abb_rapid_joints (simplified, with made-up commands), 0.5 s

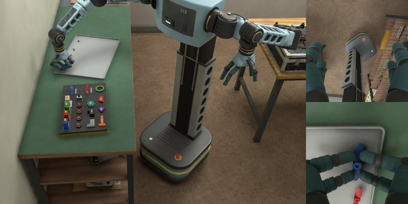R joints 75 63 -109 59 -79 59 -128, 471 -521 854, 0 0 -100, 53 -84 0, 5, tips 19 -10 109, 19 11 109, -19 11 109, -19 -11 109. L joints 97 118 -68 135 -72 112 -17, 235 421 1173, 0 0 -100, 80 -60 0, 112, tips 19 66 131, 19 -66 131, -19 -66 131, -19 66 131. Torso joints 787. Base. Camera 1289 816 2046, -56 -45 -70, -65 76 3
T_ROB_R: MoveAbsJ [74.8,62.9,-108.8,59.3,-78.5,59.0,-128.0], v10, fine, tool0;
T_ROB_R: g_MoveTo 5.3;
T_ROB_R: Set_thumb [18.6,-10.1,108.9];
T_ROB_R: Set_index [18.6,11.3,108.9];
T_ROB_R: Set_middle [-18.6,10.9,108.7];
T_ROB_R: Set_ring [-18.6,-11.1,108.8];
T_ROB_L: MoveAbsJ [97.5,118.3,-68.3,135.2,-71.6,112.2,-17.3], v10, fine, tool0;
T_ROB_L: g_MoveTo 111.7;
T_ROB_L: Set_thumb [18.6,66.1,131.0];
T_ROB_L: Set_index [18.6,-66.1,131.0];
T_ROB_L: Set_middle [-18.6,-66.1,131.0];
T_ROB_L: Set_ring [-18.6,66.1,131.0];
Set_torso [786.5];
Set_base [0.0,0.0,0.0];

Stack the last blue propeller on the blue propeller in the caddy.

T_ROB_R: MoveAbsJ [80.2,66.1,-108.1,65.7,-82.0,63.9,-125.0], v60, fine, tool0;
T_ROB_R: g_MoveTo 2.4;
T_ROB_R: Set_thumb [18.6,-9.6,108.5];
T_ROB_R: Set_index [18.6,9.4,108.4];
T_ROB_R: Set_middle [-18.6,9.1,108.3];
T_ROB_R: Set_ring [-18.6,-9.0,108.1];
T_ROB_L: MoveAbsJ [97.5,118.4,-68.3,135.2,-71.7,112.2,-17.4], v10, fine, tool0;
